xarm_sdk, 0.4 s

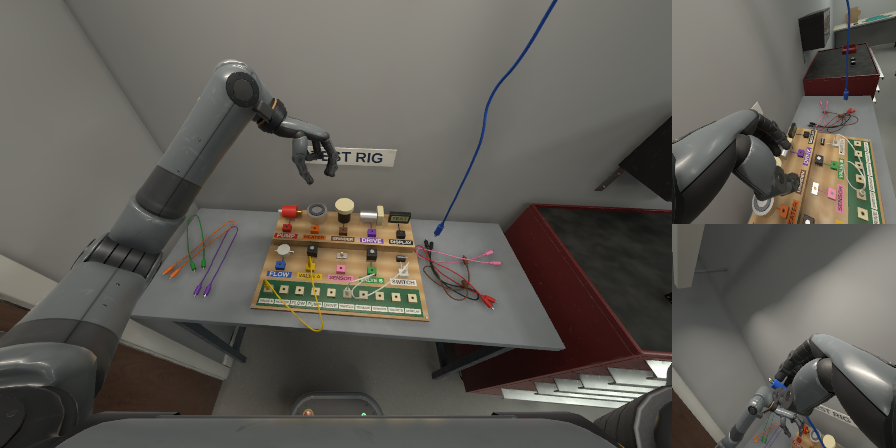R 442 -210 787, -16 87 -46, 95 26 17, 7, tips 16 34 123, 24 58 124, 6 57 125, -13 42 57. L 551 37 334, -28 -20 -94, -58 81 0, 37, tips 17 -20 123, 26 -73 125, 6 -73 125, -13 -40 67. Base. Head 0 49. Camera 129 0 642, 66 0 -75, 0 -100 0
right.set_servo_cartesian([442.0, -209.8, 787.3, 159.5, -60.4, 123.6])
right.set_gripper_position(63)
right.move_thumb(16.4, 33.6, 123.0)
right.move_index(24.5, 57.9, 124.4)
right.move_middle(5.6, 56.6, 124.6)
right.move_ring(-13.5, 42.3, 57.1)
left.set_servo_cartesian([551.3, 37.3, 334.4, 179.7, -20.1, -144.2])
left.set_gripper_position(323)
left.move_thumb(16.9, -20.3, 123.2)
left.move_index(25.9, -73.1, 124.6)
left.move_middle(5.6, -73.5, 124.8)
left.move_ring(-13.1, -40.0, 66.8)
base.move(0.0, 0.0, 0.0)
head.move(0.0, 48.6)

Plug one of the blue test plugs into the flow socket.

right.set_servo_cartesian([455.5, -125.7, 814.0, 167.1, -63.2, 104.0])
right.set_gripper_position(0)
right.move_thumb(18.6, 46.1, 119.5)
right.move_index(24.5, 52.7, 122.9)
right.move_middle(5.6, 50.3, 121.7)
right.move_ring(-13.3, 41.6, 57.6)
left.set_servo_cartesian([551.1, 37.5, 334.6, 179.7, -20.1, -144.2])
left.set_gripper_position(322)
left.move_thumb(17.0, -20.0, 123.3)
left.move_index(25.5, -73.2, 124.6)
left.move_middle(5.6, -73.0, 124.7)
left.move_ring(-13.3, -40.7, 67.1)
